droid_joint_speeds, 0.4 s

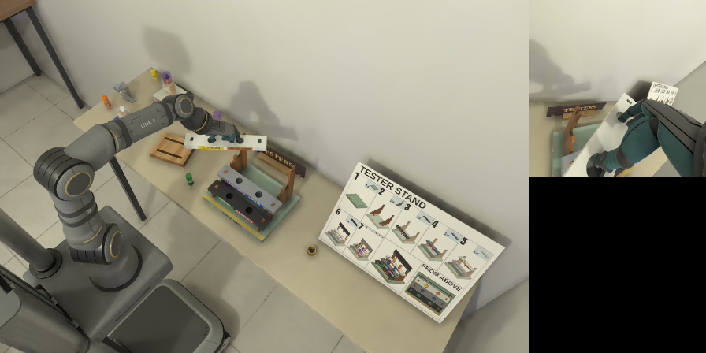R joints -34 1 -32 108 -32 47 74, 501 -35 267, 13 12 -98, 63 -78 -2, 37, tips 14 6 105, 13 73 106, 5 38 53. Torso joints 583. Base. Camera 0 -592 1171, 44 36 -83, 64 -77 0

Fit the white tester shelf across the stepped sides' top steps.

[0.21, 0.67, -0.10, -0.25, 0.14, 0.08, 0.70, 0.73, 0.000, 0.000, 0.000, 0.000, 0.000, 0.000, 0.000, 0.000, 0.000, 0.000, 0.000, 0.000, 0.000]
